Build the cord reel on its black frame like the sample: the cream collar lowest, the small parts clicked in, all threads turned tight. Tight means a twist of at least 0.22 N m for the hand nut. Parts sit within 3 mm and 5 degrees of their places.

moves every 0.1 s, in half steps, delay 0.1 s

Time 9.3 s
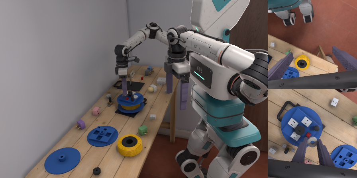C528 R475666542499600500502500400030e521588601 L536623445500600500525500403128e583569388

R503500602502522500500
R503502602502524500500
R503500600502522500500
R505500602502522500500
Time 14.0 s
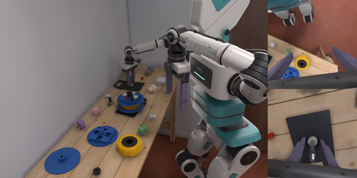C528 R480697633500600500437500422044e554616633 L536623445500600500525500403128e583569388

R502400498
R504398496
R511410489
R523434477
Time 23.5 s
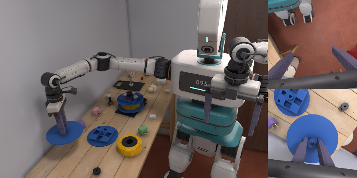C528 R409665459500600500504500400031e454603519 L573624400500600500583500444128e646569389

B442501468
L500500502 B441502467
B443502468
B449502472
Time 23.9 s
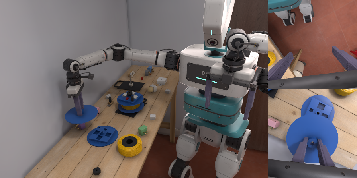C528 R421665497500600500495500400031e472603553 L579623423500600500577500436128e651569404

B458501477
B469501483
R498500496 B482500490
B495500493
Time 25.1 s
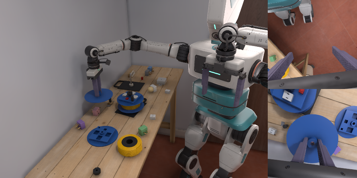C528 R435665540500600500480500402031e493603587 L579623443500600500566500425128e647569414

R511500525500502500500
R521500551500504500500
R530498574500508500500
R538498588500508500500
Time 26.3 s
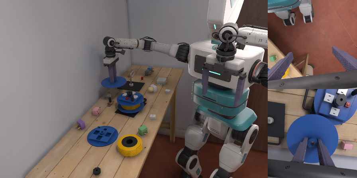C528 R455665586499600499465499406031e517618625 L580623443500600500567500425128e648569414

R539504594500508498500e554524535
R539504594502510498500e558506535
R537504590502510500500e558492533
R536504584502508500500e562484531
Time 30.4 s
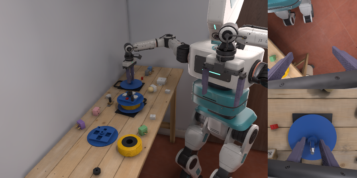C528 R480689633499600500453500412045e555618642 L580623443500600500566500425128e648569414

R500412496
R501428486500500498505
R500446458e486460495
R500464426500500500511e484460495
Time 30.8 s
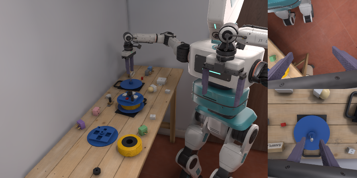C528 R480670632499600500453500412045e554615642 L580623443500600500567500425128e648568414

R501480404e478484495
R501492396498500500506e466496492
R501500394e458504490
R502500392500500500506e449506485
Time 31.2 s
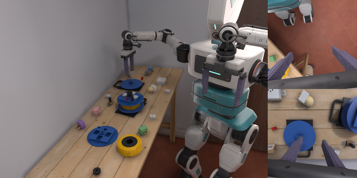C528 R480664612499600500453500412062e549610641 L580623443500600500567500425128e648569414

R502500392
R502500392498500500505
R502502392
R502500392498500500506
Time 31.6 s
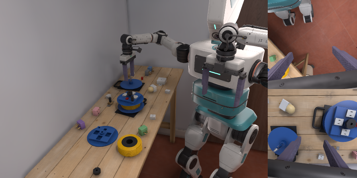C528 R480664588499600501453500412073e536611637 L580623443500600500567500425128e648569414

R502500392
R502500392498500500506
R502500392
R502500392500500500506
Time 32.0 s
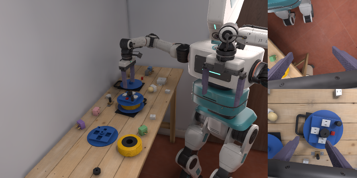C528 R481664564499600500453500412085e519613627 L580623443500600500566500425128e648569414

R501500394
R499500394498500500506
R502500392e440506413
R502500392498500500505
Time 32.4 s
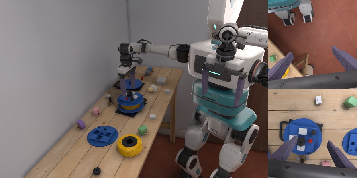C528 R481664540500600500452500412097e502617609 L580623443500600500566500425128e648569414

R500500392
R502502392500498500506
R502500392e471494400
R502500392498500502506e479482405
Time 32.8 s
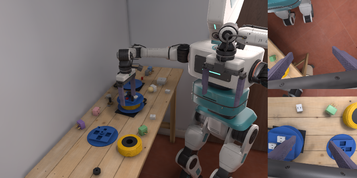C528 R481665516500600501453501412108e492618586 L580623443500600499566500425128e648569414

R502500392
R501502394498500500506
R501508394
R501514394498500502504
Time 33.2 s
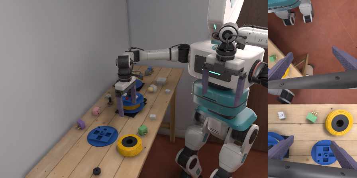C528 R482665495500600501453501412120e489616564 L580623443500600500566500425128e648569414

R501524400
R501534410498500502503
R498538430
R499542450
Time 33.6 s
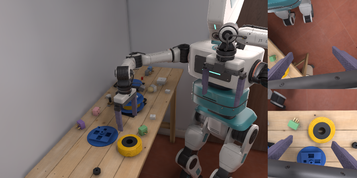C528 R482670470500600501452501412127e493616542 L580623443500600500567500425128e648569414

R500548466
R499550478
R499548488
R498544496
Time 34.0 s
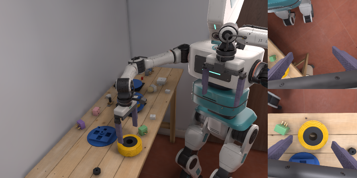C528 R482680461500600500452500412127e496620534 L580623443500600500566500425128e648569414

R498526498
hold
R500500500
hold
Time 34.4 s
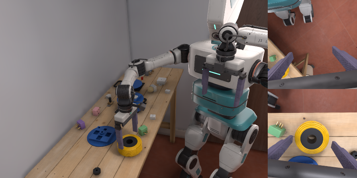C528 R482686460500600500452500412127e496623534 L580623443500600500566500425128e648569414

R500502500
R504514500
R506526502
R504534502
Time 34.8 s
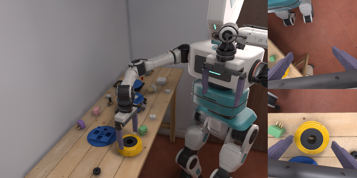C528 R482687460500600500452500412127e496624534 L580623443500600500566500425128e648569414

R502536502
R500534500
R498528500
R500516500
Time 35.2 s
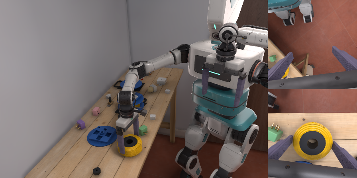C528 R483694461500600500452500412127e496627535 L580623443500600500567500425128e648569414

hold
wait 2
R500500500500500500460
R500500500500500500460
R500500500500500500460
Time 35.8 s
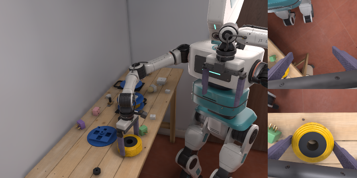C528 R483697461500600500452500412127e496628535 L580623443500600500567500425128e648569414

hold
R500500500500500500490
R500500500500500500490
R500484500500500498490
R500456500
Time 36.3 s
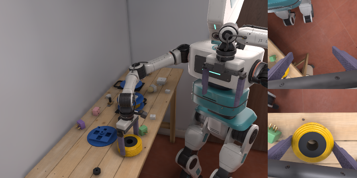C528 R483697461499600500452500412122e496628535 L580623443500600500566500425128e648569414

R498424500
R500400504
R501392518
R500400540
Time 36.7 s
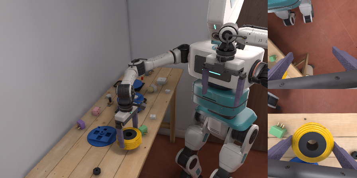C528 R483683461500600500452500412122e495622535 L579623443500600500567500425128e648569414

R499420566
R498440586
R497460600e479474593
R499476606e485480601
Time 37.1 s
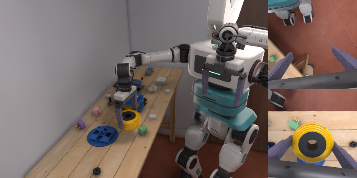C528 R482665475500600499452499412122e491615548 L579623443500600500566500425128e648569414

R500488608e493496604
R500498610e501504602
R498500610e509502603
R498498610
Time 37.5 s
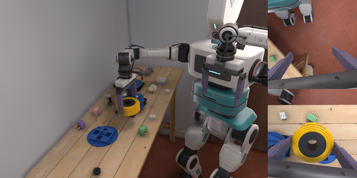C528 R482662499500600499453499412122e489613571 L579624443500600500567500425128e648569414

R498498610
R498500610502500500500
R498500608
R498500608
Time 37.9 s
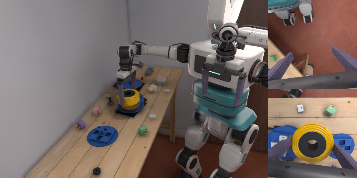C528 R482661523500600499453499412122e495614595 L579623443500600500566500425128e648569414

R498498610
R498498610
R498498608
R498498608
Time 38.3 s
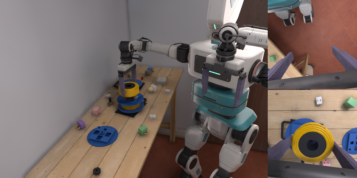C528 R481662547500600500453499412122e507614615 L579623443500600500566500425128e648569414

R496496608
R498496608
R498498608
R498498608
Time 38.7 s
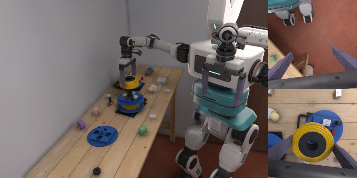C528 R481662572500600500453500412122e524614630 L579623443500600500567500425128e648569414

R498498608
R498498608e571470528
R498498608e567460521
R496496608
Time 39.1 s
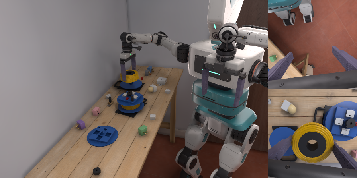C528 R481662596500600499453500412122e541611638 L579623443500600500567500425128e648569414

R497500606
R499504604
R499504590
R498504570
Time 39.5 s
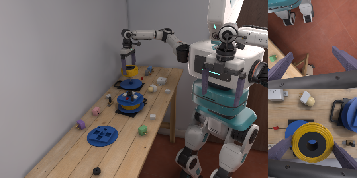C528 R480663620500600499453499412122e551608641 L579623443500600500566500425128e648569414

R499510550
R500516534
R499512520
R500504508
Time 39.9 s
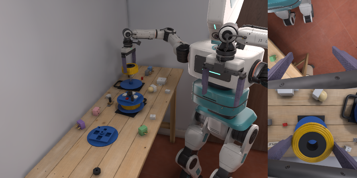C528 R480665632500600500453500412122e554608641 L579623443500600500566500425128e648569414

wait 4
R500496498
hold
hold
hold
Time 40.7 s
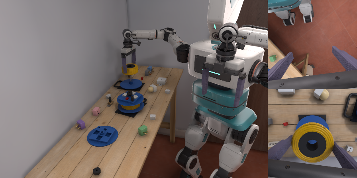C528 R480666633500600500453500412122e554608641 L579623443500600500566500425128e648569414

R502500500
R502508498
R502528498e506514502
R502550500
R500562500
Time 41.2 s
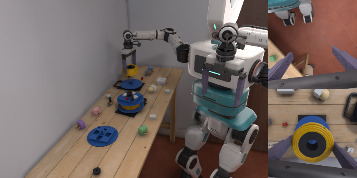C528 R480670633500600500453500412122e555609642 L580623443500600500566500425128e648569414

R500564500
R500552500
R502534500
R500516500
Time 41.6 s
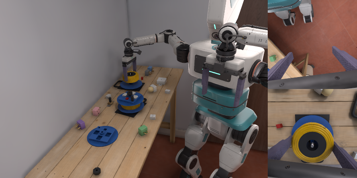C528 R480684633500600500453500412122e555611642 L579623443500600500566500425128e648569414

R498504500
R498498498
R502498496
R504498498
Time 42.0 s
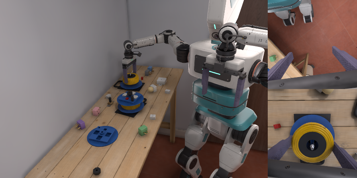C528 R480686633500600500453500412122e554611642 L579623443500600500567500425128e648569414

R506498500
R504498504e502506500
R500498504e498506500
R498502502e496504500
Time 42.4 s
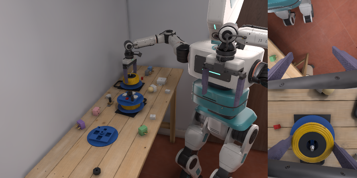C528 R480687633500600500453500412122e555612642 L579623443500600500567500425128e648569414

R498508498
R500512498
R500512498
R500510498
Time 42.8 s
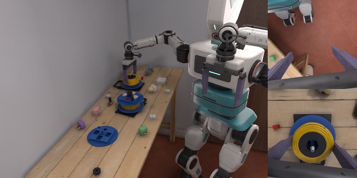C528 R480689633500600500452500412122e554612642 L579623443500600500566500425128e648569414

R500508500
hold
hold
hold
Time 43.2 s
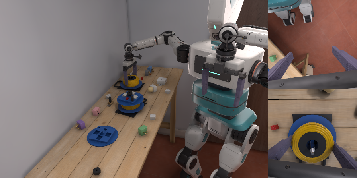C528 R480691633500600500453500412122e554612642 L580623443500600500567500425128e648569414

hold
hold
hold
hold
R500502500500500500510
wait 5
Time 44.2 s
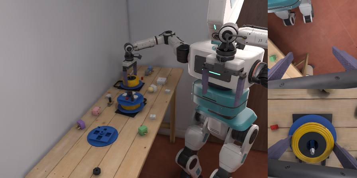C528 R480691633500600500453500412128e554613642 L580623443500600500566500425128e648569414

R500484500
R500458500
R500434500e504492500
R500418500e504492500
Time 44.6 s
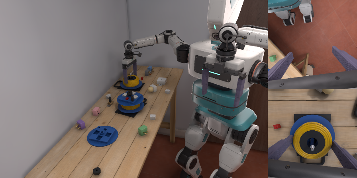C528 R480685633500600500453500412128e555611642 L580623443500600500566500425128e648569414

R499418486e492486498
R492430464e482486495
R483448437500498500500e470498494
R478466415500496500500
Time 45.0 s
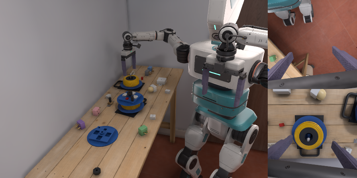C528 R479668628499600500453500412128e553609641 L580623443500600500567500425128e648569414

R475482403500496498500
R475494399500496498500
R475498399
R475500399498496500500
